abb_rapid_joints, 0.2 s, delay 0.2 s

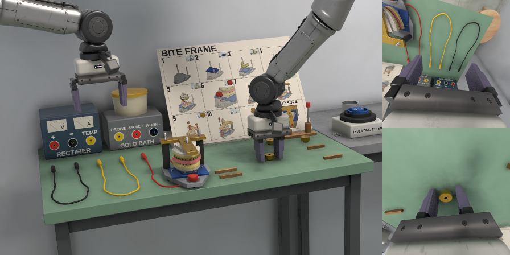R joints -36 22 -34 83 -6 -42 46, -11 -223 866, 0 0 -100, 3 100 0, 39. L joints -24 47 -70 125 -9 -74 79, -7 190 1054, 0 0 -100, 0 100 0, 94. Torso joints 746. Base. Camera -1326 369 1337, 93 -27 -26, -30 -95 -6
T_ROB_R: MoveAbsJ [-36.0,22.3,-33.8,82.8,-6.0,-41.6,45.9], vmax, fine, tool0;
T_ROB_R: g_MoveTo 39.4;
T_ROB_L: MoveAbsJ [-23.8,47.2,-69.8,124.6,-8.8,-73.8,78.8], vmax, fine, tool0;
T_ROB_L: g_MoveTo 94.0;
Set_torso [746.1];
Set_base [0.0,0.0,0.0];

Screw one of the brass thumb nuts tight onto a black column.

T_ROB_R: g_MoveTo 16.1;
Set_base [0.0,0.1,0.0];
